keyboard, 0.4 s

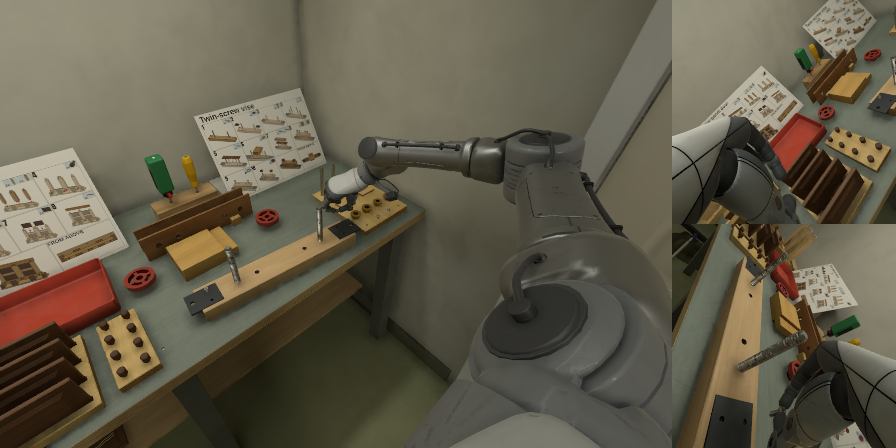R 3 574 736, -13 94 32, -98 -8 -16, 0, tips 18 38 122, 19 61 124, 7 47 74, -11 45 66. L -520 358 152, 0 100 0, 35 0 -94, 8, tips 17 -33 123, 18 -68 123, 6 -47 80, -11 -43 71. Base. Head -41 40. Camera 1476, 0 65 76, 100 0 0

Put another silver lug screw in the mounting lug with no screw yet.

R> f21
